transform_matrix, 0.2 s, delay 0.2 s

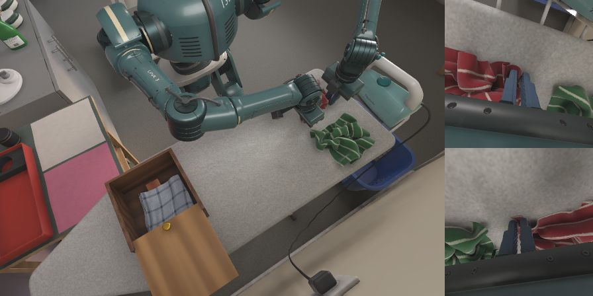R 408 170 135, -6 33 -94, -100 2 7, 7. L 398 289 132, -5 0 -100, 100 5 -5, 9. Base. Camera 660 -255 813, -40 19 -90, 52 85 -6
right matrix: -0.044 -0.997 -0.059 0.408 -0.945 0.022 0.328 0.170 -0.325 0.070 -0.943 0.135; gripper: 0.007
left matrix: -0.053 0.998 -0.045 0.398 0.999 0.053 0.002 0.289 0.004 -0.045 -0.999 0.132; gripper: 0.009
base: 0.000 0.000 0.000

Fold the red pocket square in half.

right matrix: -0.046 -0.996 -0.072 0.401 -0.944 0.020 0.328 0.170 -0.325 0.083 -0.942 0.131; gripper: 0.000
left matrix: -0.057 0.995 -0.080 0.392 0.998 0.057 0.003 0.289 0.007 -0.080 -0.997 0.128; gripper: 0.005
